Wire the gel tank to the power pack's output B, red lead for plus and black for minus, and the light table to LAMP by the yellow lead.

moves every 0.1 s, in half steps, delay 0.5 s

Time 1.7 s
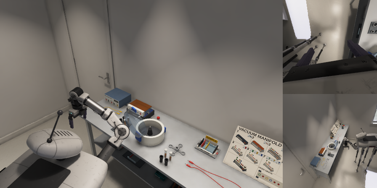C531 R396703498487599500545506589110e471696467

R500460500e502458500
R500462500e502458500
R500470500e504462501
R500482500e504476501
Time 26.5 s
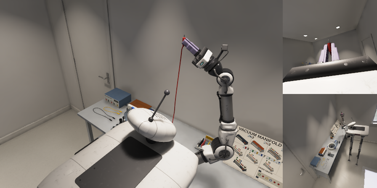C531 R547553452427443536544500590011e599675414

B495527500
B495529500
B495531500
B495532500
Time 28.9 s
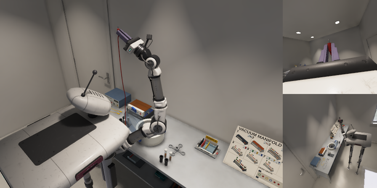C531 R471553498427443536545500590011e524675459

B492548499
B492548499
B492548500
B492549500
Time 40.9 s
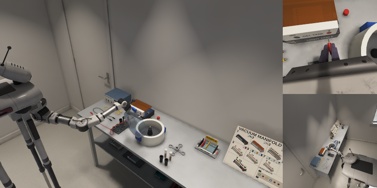C531 R489769602548581535575483437011e388735530

R518510515
R514502512
R512500512
R512500516
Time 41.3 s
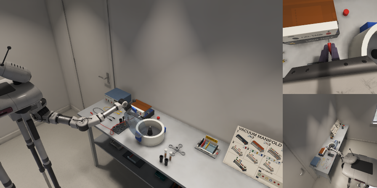C531 R490770602548581535575483436011e389735531

R514498516
R513498518
R514498516500500498500
R512498514
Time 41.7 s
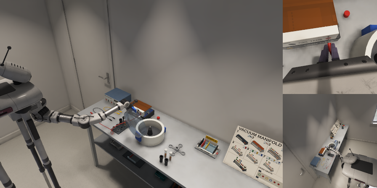C531 R494772606548581535575483436011e390735538

hold
hold
hold
hold
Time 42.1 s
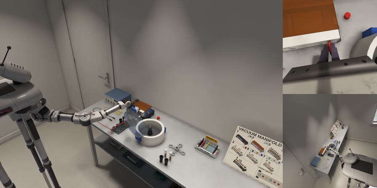C531 R497773608547581534575483436011e391733545

hold
R501498504
R498498500
R496498497
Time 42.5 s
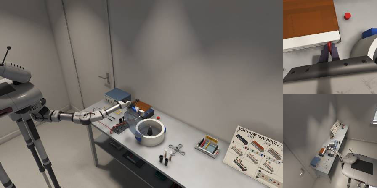C531 R497773608547582533575483436011e391733546

hold
hold
hold
hold
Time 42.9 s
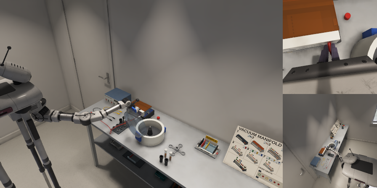C531 R497773608548581534575483436011e391733545

hold
hold
R498496500
R500496500500500500518
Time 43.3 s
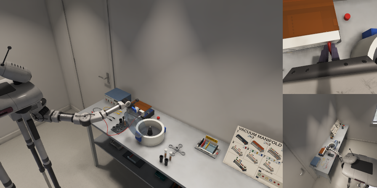C531 R497773608549580534574482436011e391734544

hold
hold
hold
hold
R500502500
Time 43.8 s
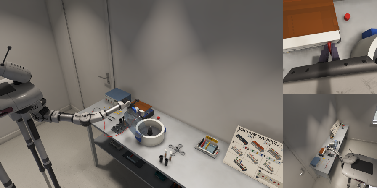C531 R497773608549580534574482436011e391734544

hold
hold
R487484494
R474468488500504500500
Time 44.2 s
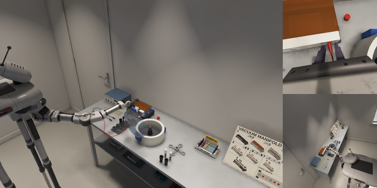C531 R497772608549580534574482436028e391734544

R453460491502516500500
R433466500504528503500e491504444
R423478510504536503500
R422490518504542503500
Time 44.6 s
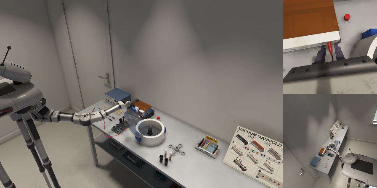C531 R496772608549580534574482436029e391734544

R421498524504546503500
R419502526506550501500
R414506529506552501500
R410506530508554501500
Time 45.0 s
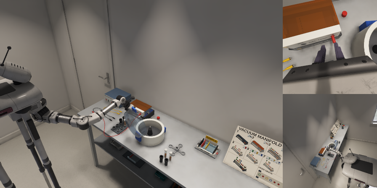C531 R485765607552580528565484426029e389733533

R406506532506558501500
R402506531506560499500
R402508533506558499500e511480558
R404512531507558497500e511452558
